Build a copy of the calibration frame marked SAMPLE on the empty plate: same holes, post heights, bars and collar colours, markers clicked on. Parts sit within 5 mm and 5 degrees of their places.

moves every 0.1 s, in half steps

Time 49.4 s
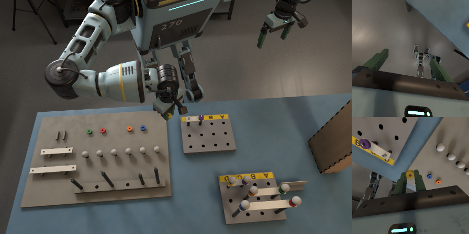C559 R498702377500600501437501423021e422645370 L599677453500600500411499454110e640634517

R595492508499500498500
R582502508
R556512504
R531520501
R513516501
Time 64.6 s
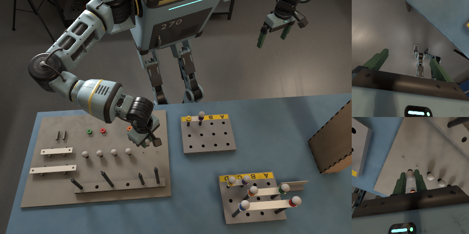C559 R477711353501600501437501423023e404646378 L599677453499600500411499454110e640633518

R571452547
R577456551
R578460553
R578464553e565490474
R577468551e570488476
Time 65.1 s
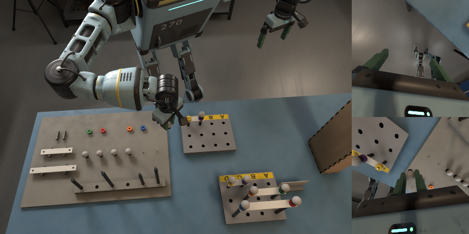C559 R496701365500600501437501423023e419644371 L599677453499600500411499454110e640634517

R580470552e578492479
R580476552e582496483
R571492547e574502489
R556510539e561508495
R532524523
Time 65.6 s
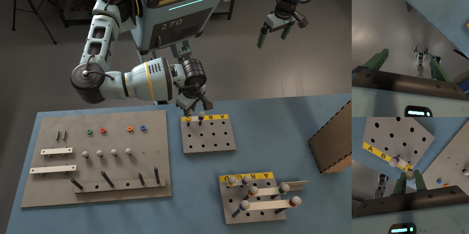C559 R516698379500600501437501423023e439644367 L599677453499600500411499454110e640634518

R510530509
R500520500
hold
hold
hold
R498502501
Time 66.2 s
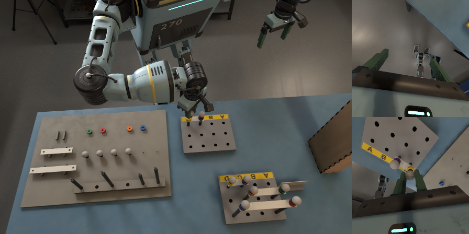C559 R516702379500600501437501423023e441646367 L599677453499600500411499454110e640634518

R495506502
R493508505
R493508505
R497508503
R498510501
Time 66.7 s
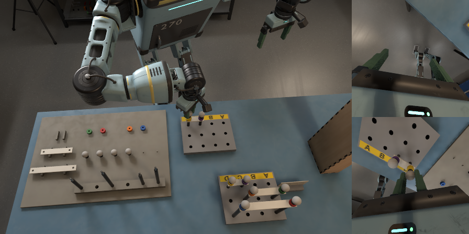C559 R515704380500600501437501423023e440647367 L599677453499600500411499454110e640634518

R500512500
R500512500
R500512500
R500510500
hold
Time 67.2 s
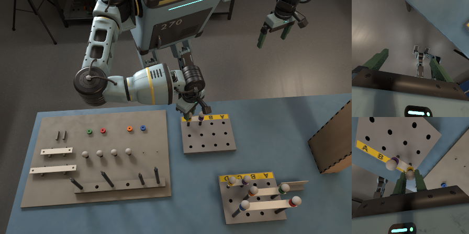C559 R515706380500600501437501423023e440649367 L599677453499600500411499454110e640634518

hold
R500508500
R500514500
R498518501500500500500
R498520501
R498520501
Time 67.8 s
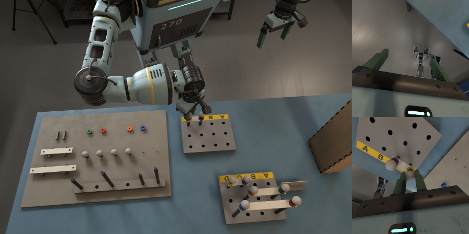C559 R515707380501600501437501423023e439649367 L599677453499600500411499454110e640634518

R498518501
R498506501
R498494501
R498492501
hold
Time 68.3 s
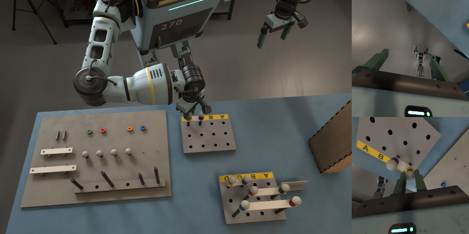C559 R515706380500600501437501423023e439649367 L599677453499600500411499454110e640634518

hold
hold
R499504498
R500508500500500500513
R500506500
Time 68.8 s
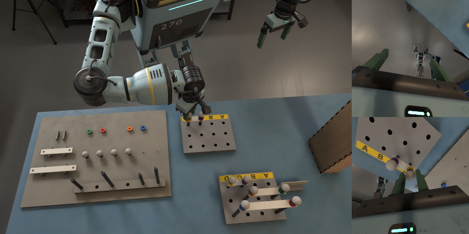C559 R515707380500600501437501423035e439649367 L599677453499600500411499454110e640634518

hold
hold
R500496500
R500476500
R500452500
R500434500e502462495
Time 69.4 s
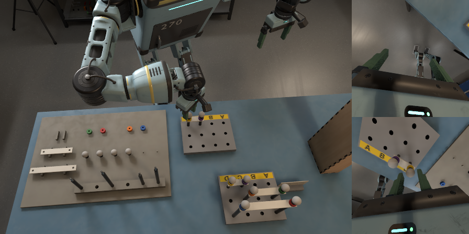C559 R515702380500600501437501423036e439647367 L599677453499600500411499454110e640634518

R497432493500500500496
R478452464
R458476433
R446486417
R447484414
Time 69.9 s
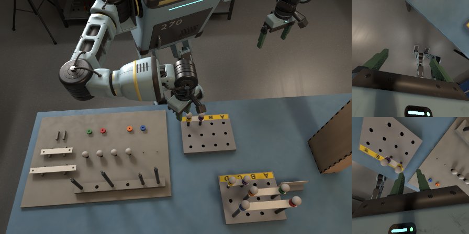C559 R507690368501600501437501422032e431640367 L599677453499600500411499454110e640634518

R448484416
R448488416
R445490415e466486508
R445492415501502502500
R447492414
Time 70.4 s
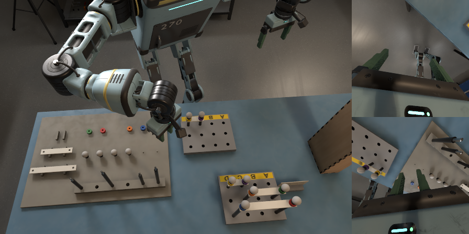C559 R493687345501600502437502423032e420638370 L599677453499600500411499454110e640634518

R447496414
R448498416
R447504419498500501500
R452510425
R459516437
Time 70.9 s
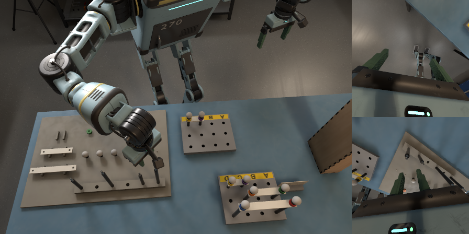C559 R479687323501600502436502423032e419638370 L599677453499600500411499454110e640634518

R475522459
R488524477e504502498
R496516491
R499504498
R500500500
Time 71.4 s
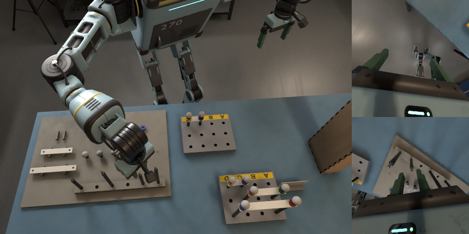C559 R475691317501600501436501423032e419639370 L599677453499600500411499454110e640634517

hold
R500504500
R497516497
R496534495
R496550495
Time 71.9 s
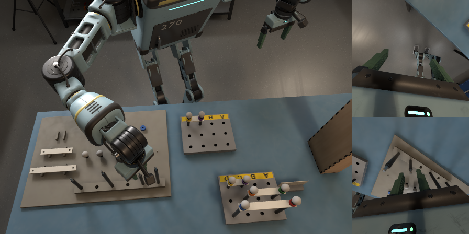C559 R474697317501600501436501423032e419640370 L599677453499600500411499454110e640634517

R499558498
R500552500
R501540502500498500500
R500526500
R500516500
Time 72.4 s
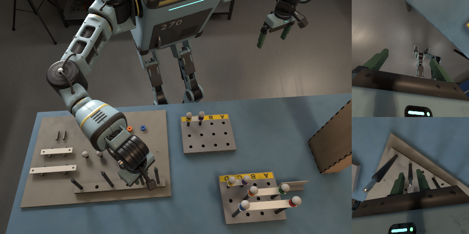C559 R474708316501600501437501422032e420646370 L599677453499600500411499454110e640634517

R500508500
hold
hold
R500500500500500500468
hold
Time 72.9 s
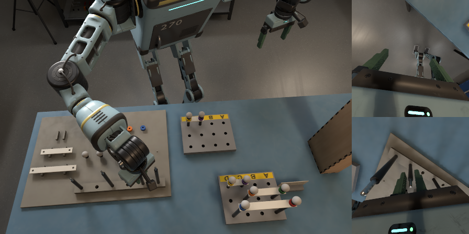C559 R474708316501600501437501422015e420646370 L599677453499600500411499454110e640634517

hold
hold
hold
hold
R500474500
R500446500e497472497
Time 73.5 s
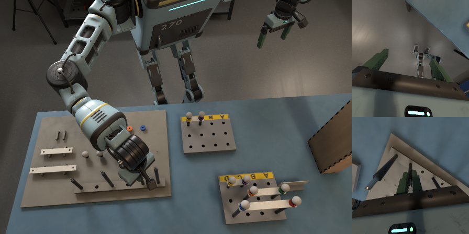C559 R474707317501600501437501422011e420645370 L599677453499600500411499454110e640634517

R505418502
R516408511
R534410522
R553422536
R570444545
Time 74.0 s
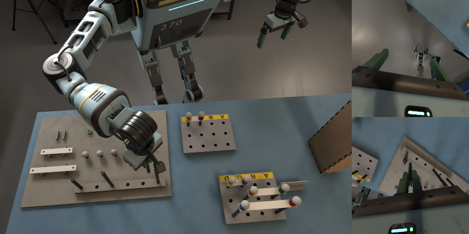C559 R483683322501600501437501422011e422637369 L599677453499600500411499454110e640634517

R583464553500502500500e538482492
R589484557e546488491
R589496559e552496490
R588510560e555506491
R589512559e560506493
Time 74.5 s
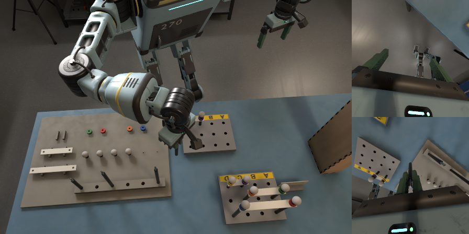C559 R506680337500600501436501423011e435635367 L599677453499600500411499454110e640634518

R588518560e559508496
R588522560e565508498
R587524558
R589522557499500498500
R587524558
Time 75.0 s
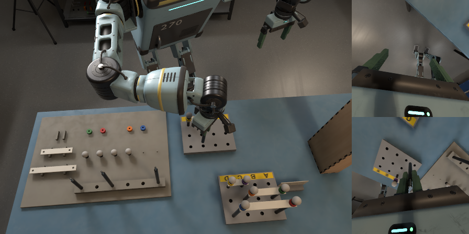C559 R530686353500600501436501423011e453637366 L599677453499600500411499454110e640634517

R587528558
R584532557e580512517
R582536556e577512521
R570540545e564516522
R556544537
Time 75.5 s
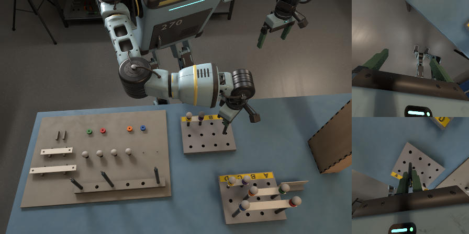C559 R550695366500600502436501423011e474641371 L599677453499600500411499454110e640634517

R535540524
R519534513
R508520503
R501506502
hold
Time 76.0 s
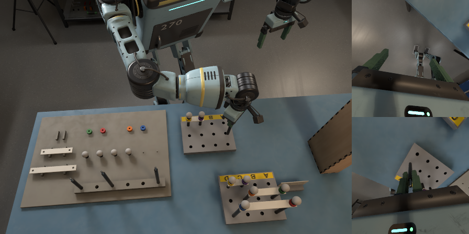C559 R555702369500600501436501423011e479645373 L599677453499600500411499454110e640634517

hold
hold
R499502503
R496504506
R493506510
R492506508
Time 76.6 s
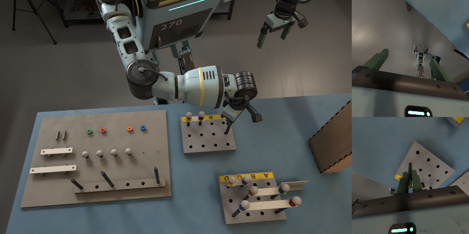C559 R554703371500600501436501423011e478646373 L599677453499600500411499454110e640634517

R496508506
R499510503
R500512500500498500500
R500512500
R500512500
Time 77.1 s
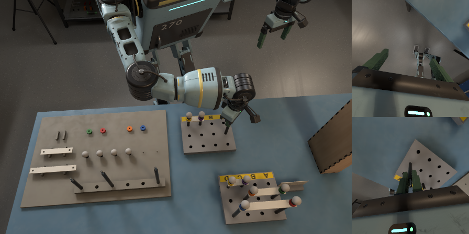C559 R554706371500600501437501422011e477647373 L599677453499600500411499454110e640634517

R500510500
R500510500
R500512500
R500512500
R500512500
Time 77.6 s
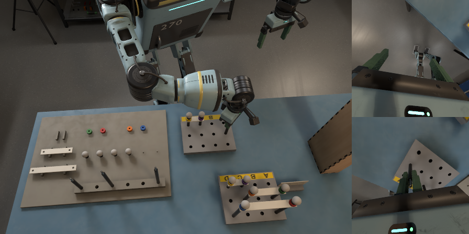C559 R554709371500600501437501423011e477649373 L599677453499600500411499454110e640634517

hold
hold
R500504500500500500512
hold
hold
hold
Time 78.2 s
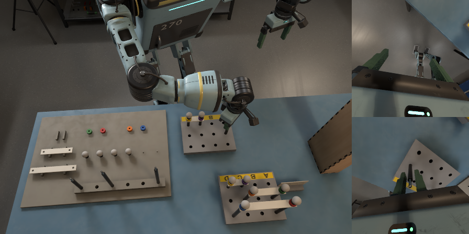C559 R554709371500600501437501423023e477650373 L599677453499600500411499454110e640634517

R500496500
R500476500
R500450500
R500424500e499456494
R497410497500500500509e497448493
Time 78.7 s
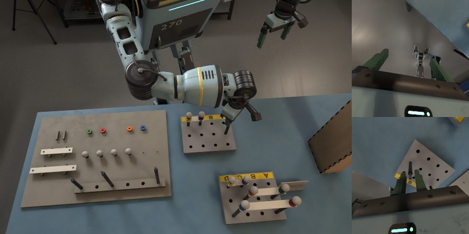C559 R554700371500600501437501423023e477644373 L599677453499600500411499454110e640634517

R467424484e467458484
R429450468
R406470456
R401480454
R402486456
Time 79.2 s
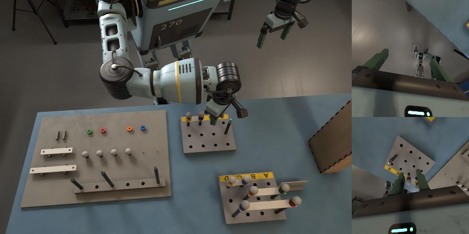C559 R536686363501600501437501422032e459638367 L599677453499600500411499454110e640634518

R404488457e410492489
R404490455501502502500e411490496
R402490456e409492501
R402492456
R402494456
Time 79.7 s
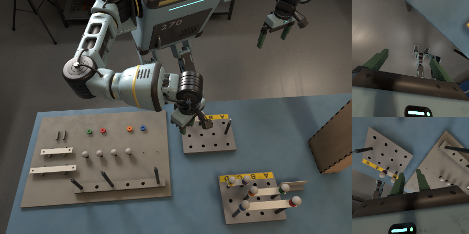C559 R512684353501600501436501423032e434637366 L599677453499600500411499454110e640634518

R404492455
R402496456
R401496454
R401496454501500502500e432492524
R404494455e439490525
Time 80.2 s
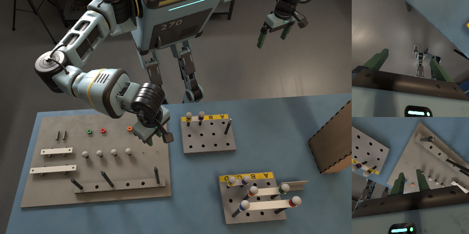C559 R483682340501600501436501423032e414636372 L599677453499600500411499454110e640634518

R404494455e445494524
R404496455e447496528
R401500454
R401498454500500500500
R402504456
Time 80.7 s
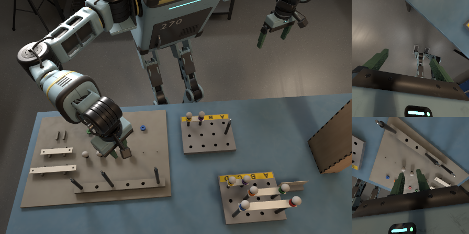C559 R459681329501600501437501423032e400636379 L599677453499600500411499454110e640633518

R404502455
R404508457501500502500
R402512456
R404516457
R415524461
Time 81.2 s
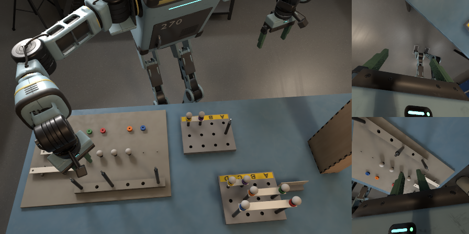C559 R430684316501600502437502423032e395636383 L599677453499600500411499454110e640633518

R432532469
R456536480e499500498
R478532490
R491518495
hold
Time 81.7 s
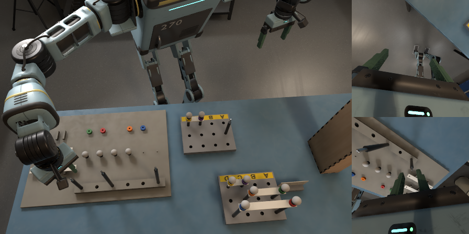C559 R419691311501600501436501423032e394637383 L599677453499600500411499454110e640634518

hold
hold
R498518496
R495536493
R496550495
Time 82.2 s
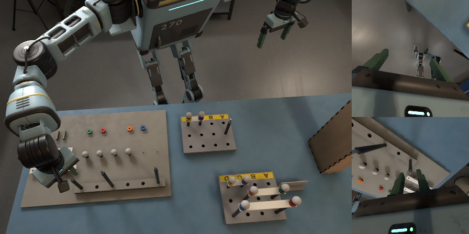C559 R418697311500600501436501423032e395639383 L599677453499600500411499454110e640634517

R499556498
R500552500
R500542500
R500528500
R501516502
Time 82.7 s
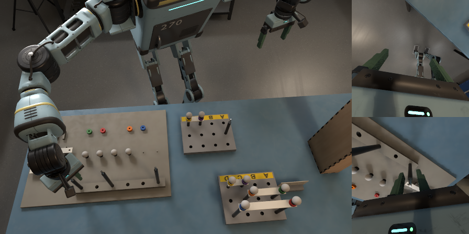C559 R418708310500600501436501423032e396642383 L599677453499600500411499454110e640634517

R500506500
R500502500
hold
R500500500500498500468
R500500500
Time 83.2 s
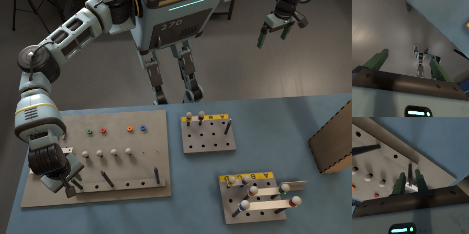C559 R418708310500600501437501422019e396643383 L599677453499600500411499454110e640634517

hold
hold
hold
hold
R500474500
R505448502
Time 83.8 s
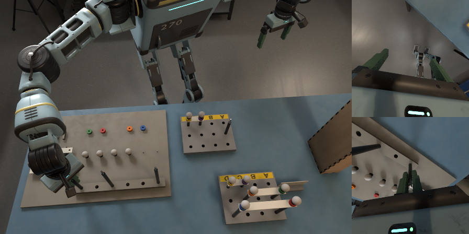C559 R418706310500600501437501422011e396642383 L599677453499600500411499454110e640634517

R531440515
R560448532500502500500
R582464542
R594480548e505492496
R597490551e511490491
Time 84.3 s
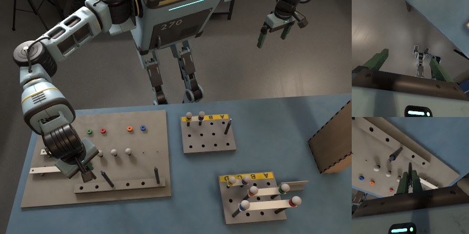C559 R435695319500600501436501423010e394639383 L599677453499600500411499454110e640634517

R599492550
R597496551
R597498551
R599500550
R596500549
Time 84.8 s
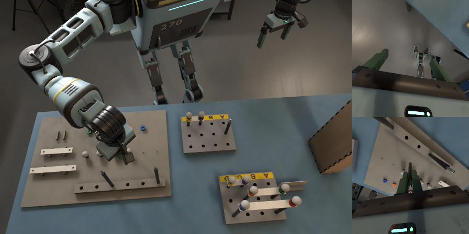C559 R461693332500600501436501423010e401639379 L599677453499600500411499454110e640634517

R596500549499500498500
R597502551e550498474
R597502551
R599500550
R597502551
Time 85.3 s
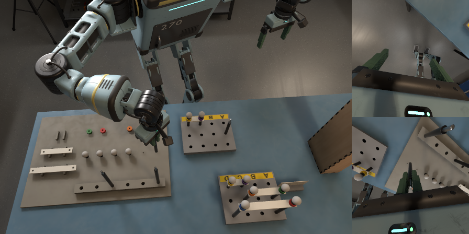C559 R488694346500600501436501423010e416641371 L599677453499600500411499454110e640634517

R596504549
R597506551
R597506551e583504485
R596510549e585502489
R595512548e587506494
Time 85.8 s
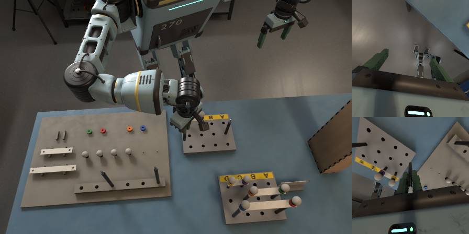C559 R514695359500600501436501423010e438642366 L599677453500600500411499454110e640634517

R586518545e581512499
R571518537e567510503
R546524525499500498500
R529524516
R512516508
